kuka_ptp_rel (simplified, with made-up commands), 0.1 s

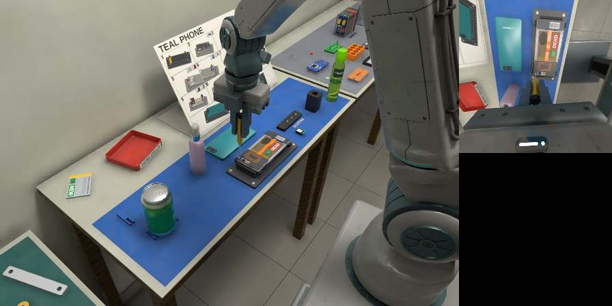R joints -10 18 -31 121 14 45 57, 450 -117 859, -1 1 -100, -100 -6 0, 14. Torso joints 404. Base. Camera 120 431 1359, 41 -62 -67, -84 -55 0

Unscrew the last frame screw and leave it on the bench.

PTP_REL {A1 -2.23, A2 0.36, A3 -2.65, A4 0.20, A5 1.29, A6 0.17, A7 11.62}
GRIP(0.0)
